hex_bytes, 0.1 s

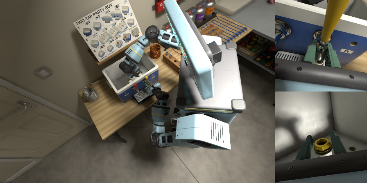R -136 931 673, 40 87 28, 73 -49 48, 42. L -67 916 558, -53 36 77, 83 0 56, 23. Base. Camera 1079, -14 87 46, 99 16 0

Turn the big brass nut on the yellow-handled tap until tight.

8017EE80297C8008029DF800800800800800800FFF800800800
